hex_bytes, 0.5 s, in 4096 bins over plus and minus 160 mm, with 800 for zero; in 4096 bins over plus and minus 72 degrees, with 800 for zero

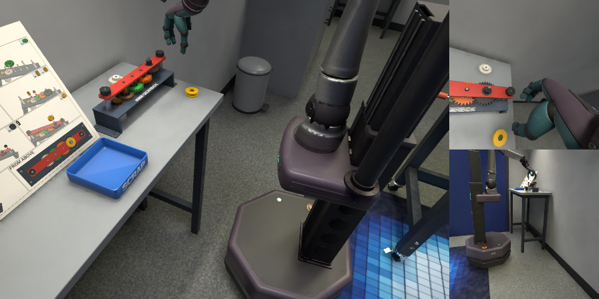R -101 382 849, 0 100 0, -60 0 80, 52, tips 15 14 124, 24 80 126, 6 80 125, -10 40 66, -21 39 59. Base. Camera 1357, 7 68 73, 99 -10 0

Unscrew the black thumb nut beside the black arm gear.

8D18FC826803800A43765800800800800800800800800800800800800800800800800800800
